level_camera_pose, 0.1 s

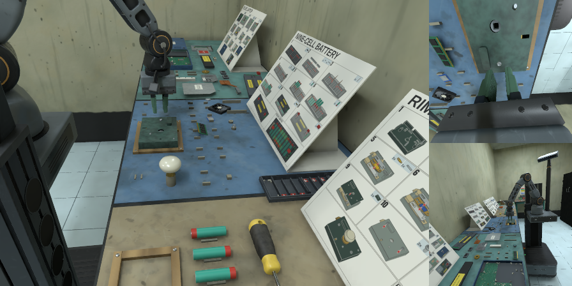R -150 357 798, 0 100 -1, -97 0 -25, 20. Base. Camera 1225, 2 51 86, 100 -4 0
R463589449500600499403500475020 B500500500

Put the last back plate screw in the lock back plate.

R463588449500600499403500475020
